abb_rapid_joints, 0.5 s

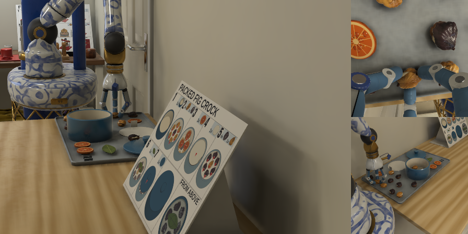R joints -75 38 -43 127 51 33 124, 337 224 823, -1 0 -100, -64 -77 1, 25, tips 0 -20 146, 19 11 146, -18 11 146. Torso joints 527. Base. Camera 2337 -142 1341, -93 27 -25, 28 96 1
MoveAbsJ [-75.4,38.4,-42.5,127.5,50.6,33.2,124.1], vmax, fine, tool0;
g_MoveTo 25.3;
Set_thumb [0.0,-19.6,146.3];
Set_index [18.6,10.9,145.9];
Set_middle [-17.6,10.9,146.4];
Set_torso [526.8];
Set_base [0.0,0.0,0.0];

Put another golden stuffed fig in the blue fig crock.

MoveAbsJ [-79.6,34.8,-47.8,127.4,45.1,36.9,128.6], vmax, fine, tool0;
g_MoveTo 10.4;
Set_thumb [0.0,-16.8,144.9];
Set_index [15.3,8.7,145.3];
Set_middle [-13.7,8.1,144.7];
Set_base [-0.1,-0.1,0.0];
